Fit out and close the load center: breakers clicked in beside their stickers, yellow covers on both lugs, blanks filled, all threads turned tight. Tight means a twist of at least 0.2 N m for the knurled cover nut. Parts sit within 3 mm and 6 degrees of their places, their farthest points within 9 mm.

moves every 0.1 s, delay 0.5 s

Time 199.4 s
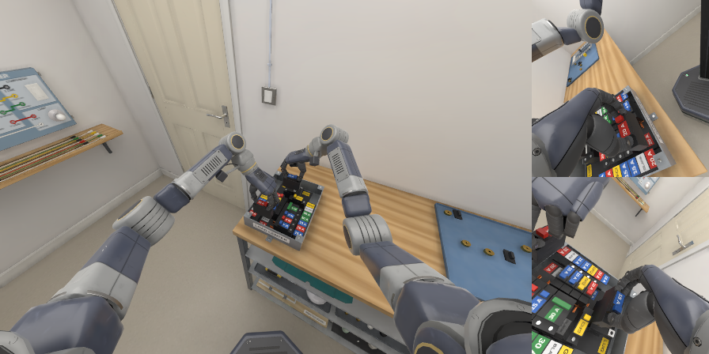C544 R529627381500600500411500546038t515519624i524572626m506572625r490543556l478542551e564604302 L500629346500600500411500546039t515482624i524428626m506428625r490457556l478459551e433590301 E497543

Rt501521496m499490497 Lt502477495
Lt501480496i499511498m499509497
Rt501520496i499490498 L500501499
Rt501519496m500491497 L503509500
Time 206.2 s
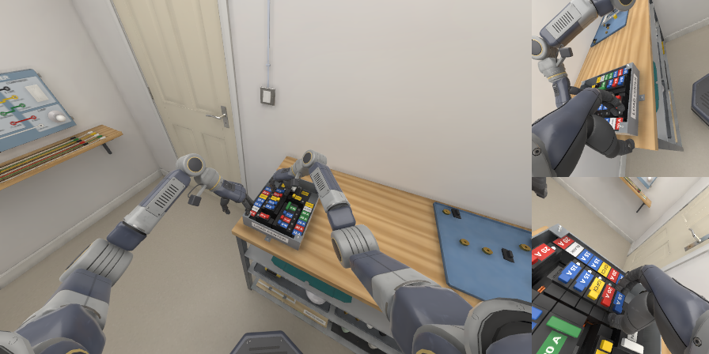C544 R518650382499600500412499548038t515518624i524571626m507571625r490543556l478542551e559611297 L476636343501600500400501497054t515487625i524419626m506419626r490460566l479461560e411605282 E497543

Rt499500500i499500500m500499500 L495500516500493500500
Rt500498500i499501500m500501500 L491499529500488501500i500505500m500506500
R500499498t500497500i499502500m500502500 L488499541500483501500t500496500i500506500m500505500
Rt500497500i500503500m500503500 L486499548500480500500t500496500
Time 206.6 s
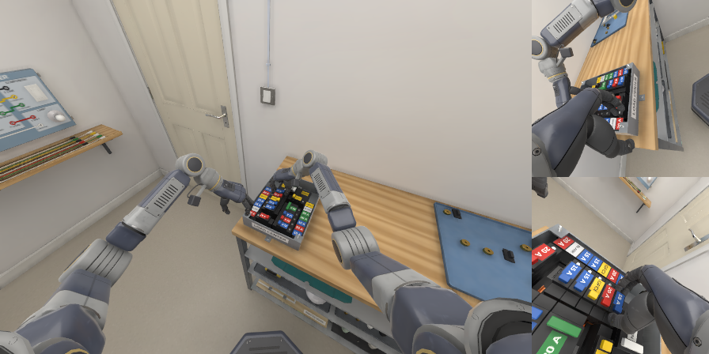C544 R518650382499600501412499548038t515518624i524572626m506572626r490543556l478542551e559611297 L476635342501600500400501497054t515487625i524419626m506419626r490460566l479461560e411605282 E497543

Rt500494500i500508500m500507500r500499502l500499501 L486499550500479500500t500496500e510482517
R500494499t500496500r500500504l500499504 L487499543501482500500t500489498i499506499m500506498r500500499l500500499
R500485499t500498500i501504500r500499504l500499503 L490499531501486500500t500498500i499500500m500500499r500500501l501500500
R499474496500503499500t501501500i501501499m500501499r500497504l501499506 L494499518501491500500i500499500m500499500
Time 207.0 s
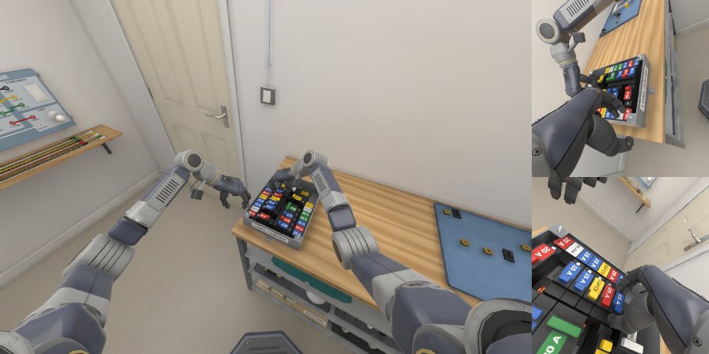C544 R518650382499600501412499548043t514516624i523574626m506574626r490543556l478542551e559611297 L472636355500600500402500480042t515482625i524425626m506426626r490460566l479461560e413602286 E497543

R498465491499508499500r500497504 L498499507r500500501
R496468485499514500500r500499504
R494481480500522500500r500501503l500500502
R493493477500526500500r500500502
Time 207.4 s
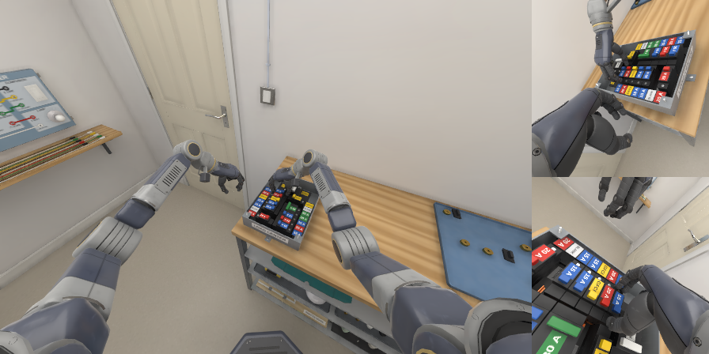C544 R518648381499600501412499548054t514512624i523581626m506581626r490543559l478540554e559611297 L467636373501600499411500455028t515474624i523431625m506431624r490460565l479461559e417596292 E497543

R492498476500526500500r500500502l500499501
R493499480500522500500
R495500486500516500500
R498500491499509500500
